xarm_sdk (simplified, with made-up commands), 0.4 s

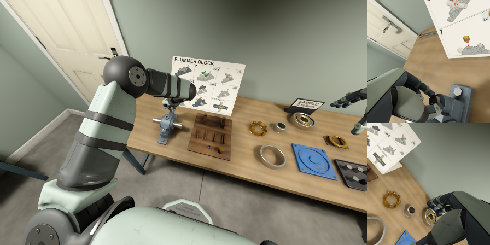R 449 -358 343, 0 0 -100, 100 0 0, 81, tips 13 -10 103, 18 89 104, 3 90 105, -11 90 102. L 583 206 88, -1 -1 -100, -53 -85 1, 6, tips 13 -26 104, 13 -53 105, 5 -37 62, -8 -33 55. Base. Head 14 52. Camera 128 15 597, 60 15 -79, 25 -97 0
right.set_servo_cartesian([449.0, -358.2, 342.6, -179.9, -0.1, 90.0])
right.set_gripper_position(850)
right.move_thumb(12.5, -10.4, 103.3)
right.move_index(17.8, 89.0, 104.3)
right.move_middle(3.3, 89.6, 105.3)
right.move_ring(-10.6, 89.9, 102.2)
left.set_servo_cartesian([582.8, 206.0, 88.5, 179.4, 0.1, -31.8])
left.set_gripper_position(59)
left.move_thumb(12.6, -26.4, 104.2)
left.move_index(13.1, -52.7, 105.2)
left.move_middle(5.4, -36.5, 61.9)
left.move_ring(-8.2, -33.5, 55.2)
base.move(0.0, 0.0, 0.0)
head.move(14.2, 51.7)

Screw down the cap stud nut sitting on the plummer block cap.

right.set_servo_cartesian([447.9, -356.5, 343.5, -179.9, -0.1, 90.0])
left.set_servo_cartesian([581.6, 207.0, 88.6, 179.2, -0.1, -67.1])
left.set_gripper_position(0)
left.move_thumb(14.7, -43.6, 97.9)
left.move_index(16.2, -36.0, 98.8)
left.move_middle(5.4, -36.6, 57.8)
left.move_ring(-8.2, -33.5, 52.3)
base.move(0.1, 0.0, 0.0)
